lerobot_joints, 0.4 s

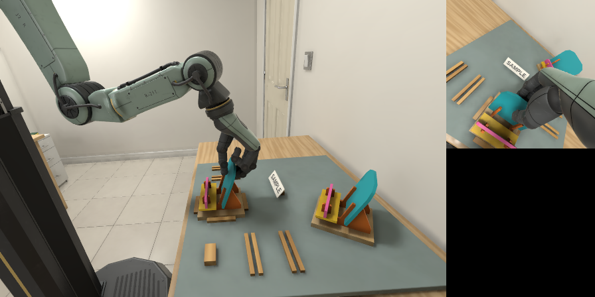R joints 31 11 97 7 -89 -18, 516 -218 961, -30 7 -95, 93 -18 -30, 10, tips 20 42 149, 30 72 150, 9 70 150, -13 51 68. Torso joints 829. Camera 381 -684 1241, 22 89 -41, 96 -27 -6
{"j1.pos": 31.0, "j2.pos": 10.7, "j3.pos": 96.7, "j4.pos": 7.0, "j5.pos": -89.4, "j6.pos": -18.4, "grip.pos": 9, "thumb_x.pos": 19.7, "thumb_y.pos": 41.5, "thumb_z.pos": 149.1, "index_x.pos": 30.3, "index_y.pos": 72.0, "index_z.pos": 149.9, "middle_x.pos": 9.3, "middle_y.pos": 70.2, "middle_z.pos": 150.0, "ring_x.pos": -13.5, "ring_y.pos": 51.4, "ring_z.pos": 68.1, "t1.pos": 829.2}

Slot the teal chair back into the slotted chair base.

{"j1.pos": 31.0, "j2.pos": 10.7, "j3.pos": 96.7, "j4.pos": 7.0, "j5.pos": -89.4, "j6.pos": -18.4, "grip.pos": 32, "thumb_x.pos": 19.7, "thumb_y.pos": 29.1, "thumb_z.pos": 149.1, "index_x.pos": 30.3, "index_y.pos": 84.6, "index_z.pos": 149.9, "middle_x.pos": 8.2, "middle_y.pos": 83.4, "middle_z.pos": 150.0, "ring_x.pos": -13.4, "ring_y.pos": 49.1, "ring_z.pos": 78.1, "t1.pos": 829.2}
